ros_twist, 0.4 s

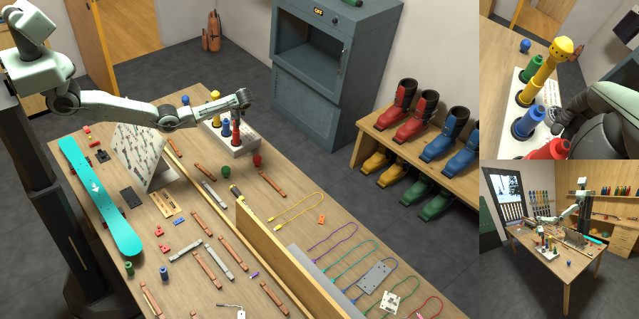R 785 -91 1027, 0 0 -100, 45 89 0, 41, tips 19 25 148, 30 86 150, 9 85 149, -13 50 73. Base. Camera -78 -1358 2298, 40 58 -71, 82 -57 0

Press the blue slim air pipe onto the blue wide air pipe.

twist: {linear: {x: 0.001, y: 0.000, z: 0.016}, angular: {x: 0.00, y: 0.00, z: 0.00}}
gripper: {position: 0.042}
thumb: {thumb_x: 0.001, thumb_y: 0.003, thumb_z: -0.001}
index: {index_x: 0.000, index_y: 0.000, index_z: 0.000}
middle: {middle_x: 0.000, middle_y: 0.000, middle_z: 0.000}
ring: {ring_x: 0.000, ring_y: -0.003, ring_z: 0.009}
cmd_vel: {linear: {x: 0.000, y: 0.000}, angular: {z: 0.000}}
